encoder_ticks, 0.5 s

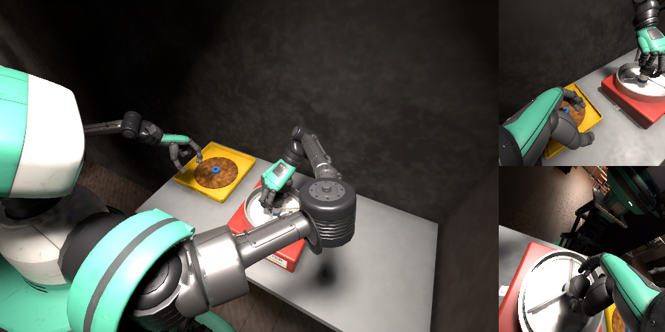R joints 96 41 -108 73 127 -98 -128, 451 -226 155, 0 2 -100, -92 40 0, 54, tips 15 12 124, 24 81 125, 6 82 125, -10 40 66, -21 40 60. L joints 55 63 -59 130 61 -57 58, 418 81 205, -11 -40 -91, -97 25 0, 51, tips 15 -14 125, 23 -80 126, 7 -80 125, -10 -40 66, -21 -39 60. Torso joints 323. Base. Camera -40 -416 804, 63 37 -69, 48 -87 -2
3139,2519,823,2881,3491,934,590,54,15,12,124,24,81,125,6,82,125,-10,40,66,-21,40,60,2675,2765,1378,3522,2740,1405,2710,51,15,-14,125,23,-80,126,7,-80,125,-10,-40,66,-21,-39,60,323,0,0,2048

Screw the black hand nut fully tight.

3167,2420,782,2911,3299,810,203,36,15,23,124,24,70,125,6,70,125,-10,40,65,-21,40,59,2675,2763,1377,3519,2740,1405,2710,51,15,-14,125,23,-80,126,7,-80,125,-10,-40,66,-21,-39,60,324,0,0,2048
